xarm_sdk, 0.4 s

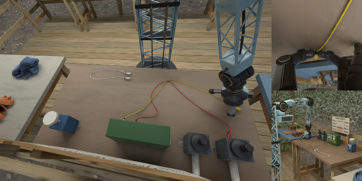R 658 447 15, 10 41 -91, -94 33 5, 7, tips 0 -18 158, 30 117 163, 0 12 160, -30 116 164. Camera 967 37 698, -48 -17 -86, -13 98 -13
arm.set_servo_cartesian([658.2, 446.5, 15.1, 176.9, 24.5, -110.9])
arm.set_gripper_position(39)
arm.move_thumb(0.0, -18.0, 158.3)
arm.move_index(30.3, 117.3, 162.9)
arm.move_middle(0.0, 12.2, 159.8)
arm.move_ring(-30.3, 115.9, 163.9)

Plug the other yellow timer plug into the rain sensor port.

arm.set_servo_cartesian([655.8, 441.4, 44.5, 177.0, 24.5, -110.8])
arm.set_gripper_position(0)
arm.move_thumb(0.0, -0.4, 147.0)
arm.move_index(30.3, 105.3, 170.8)
arm.move_middle(0.0, -13.4, 141.9)
arm.move_ring(-30.3, 103.4, 172.2)
